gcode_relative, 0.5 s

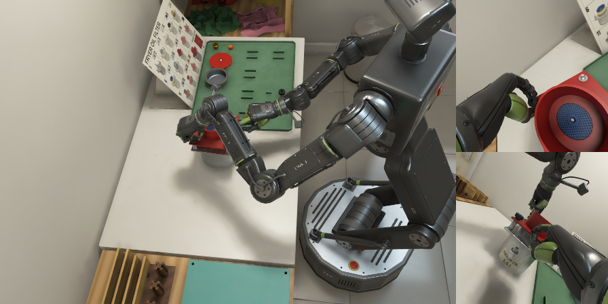R 444 210 874, 38 43 -82, 56 60 58, 0, tips 33 78 94, 29 110 121, 6 40 64, -10 38 58, -22 38 55. L 557 365 925, 0 -1 -100, -88 -47 1, 19, tips 15 -32 123, 24 -65 125, 7 -68 125, -10 -40 62, -22 -40 56. Base. Camera -161 921 2087, 41 -40 -82, -79 -61 -9

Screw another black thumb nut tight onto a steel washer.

T1 G91 G1 X-0.7 Y0.7 Z0.2
T1 M100 (index) -0.2 -2.0 1.4
T2 G91 G1 X-0.4 Y1.2 Z-0.2 A-0.5 B-0.6 C-54.4 S3.6
T2 M100 (thumb) -0.5 1.1 1.8
T2 M100 (index) -0.3 0.0 0.8
T2 M100 (middle) -0.6 0.5 0.5
T2 M100 (ring) 0.1 -1.4 -4.1
T2 M100 (little) -0.5 -1.2 -2.3
